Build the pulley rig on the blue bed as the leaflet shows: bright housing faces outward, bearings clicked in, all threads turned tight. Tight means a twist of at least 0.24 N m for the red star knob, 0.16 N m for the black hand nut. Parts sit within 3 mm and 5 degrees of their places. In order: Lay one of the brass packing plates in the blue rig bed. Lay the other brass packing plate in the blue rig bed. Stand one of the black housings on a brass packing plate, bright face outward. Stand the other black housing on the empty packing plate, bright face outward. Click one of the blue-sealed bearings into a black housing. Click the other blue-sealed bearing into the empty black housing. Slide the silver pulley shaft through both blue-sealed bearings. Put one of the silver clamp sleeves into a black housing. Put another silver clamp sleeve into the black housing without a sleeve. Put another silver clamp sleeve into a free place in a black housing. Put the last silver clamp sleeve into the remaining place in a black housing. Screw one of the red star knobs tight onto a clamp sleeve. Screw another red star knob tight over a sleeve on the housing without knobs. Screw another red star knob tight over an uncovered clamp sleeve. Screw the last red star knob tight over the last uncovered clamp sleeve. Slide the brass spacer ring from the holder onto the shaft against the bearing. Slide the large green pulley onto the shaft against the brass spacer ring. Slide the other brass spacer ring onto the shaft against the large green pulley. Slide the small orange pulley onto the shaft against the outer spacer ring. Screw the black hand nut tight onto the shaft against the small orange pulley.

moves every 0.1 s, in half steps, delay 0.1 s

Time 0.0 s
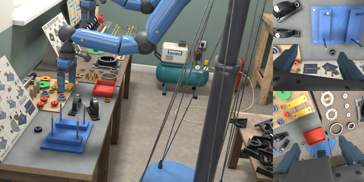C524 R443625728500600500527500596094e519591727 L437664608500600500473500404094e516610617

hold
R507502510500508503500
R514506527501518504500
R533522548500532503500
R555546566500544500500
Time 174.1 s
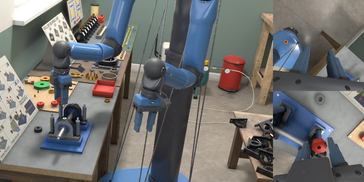C524 R432679602499600500427500568044e480633665 L518667535492599489410488458040e567636603

R500500500500388500500
R501500502502386499500
R501500502500386500500
R500500500500388500500
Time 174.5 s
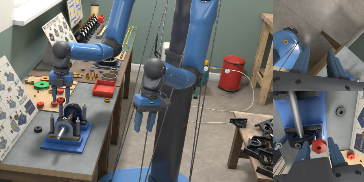C524 R432679602500600500401500488044e480633665 L518667535492599489410488458040e567636603

R500500500500388500500
R500498500500386500500
R500498500500386500500
R500500500500388500500
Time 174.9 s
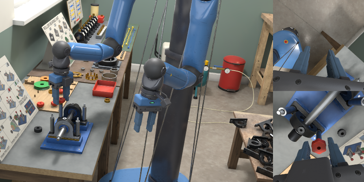C524 R432679602500600500445500417044e480633665 L518667535492599489410488458040e567636603

R500500500500388500500
R500500500500386500500
R500500500500392500486
R500500500500422500500
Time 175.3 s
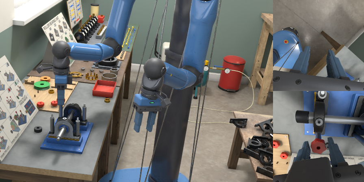C524 R432679602500600500528500404044e480633664 L518667535492599489410488458040e567636603

R500498500500454500500
R501498502500480500500
R502498499498494501500
hold
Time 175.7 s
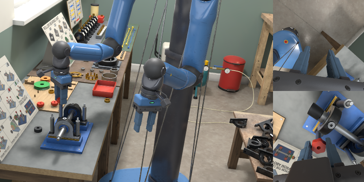C524 R432679602500600500564500423035e480633664 L518667535492599489410488458040e567636603

hold
hold
hold
R502498499500548500500
R502498499500596500500
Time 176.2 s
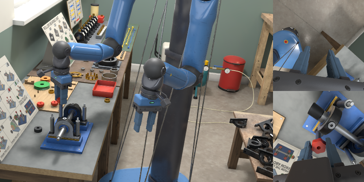C524 R432679602499600500564500423035e480633665 L518667535492599489410488458040e567636603

R502498499500614500500
R502498499500616500500
R502498499500616500500
R502498499500614500500
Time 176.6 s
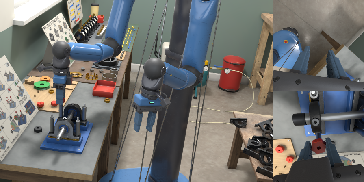C524 R432679602500600500491500400035e480633664 L518667535492599489410488458040e567636603

R502498499498614501500
R502498499498616501500
R502498499500616500500
R502498499500614500500
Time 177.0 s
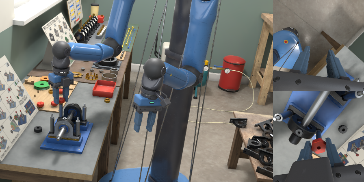C524 R432679602500600500418500442035e480633665 L518667535492599489410488458040e567636603

R502498499498614501500
R502498499498616501500
R502498499500616500500
R502498499500614500500
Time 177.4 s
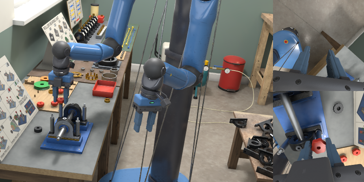C524 R432679602500600500403500525035e480633665 L518667535492599489410488458040e567636603

R502498499500614500500
R502498499500616500500
R502498499501616502500
R502498499501614502500
